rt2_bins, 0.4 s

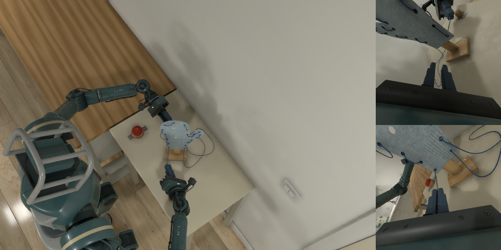R 437 -25 85, 17 94 -31, 67 -34 -67, 2. L 534 152 97, 19 -94 -29, -36 21 -91, 15. Base. Camera 205 -553 1754, 22 36 -91, 89 -45 3

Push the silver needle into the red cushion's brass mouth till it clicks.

0 127 85 125 115 92 161 255 155 168 145 128 128 128 220 128 128 128
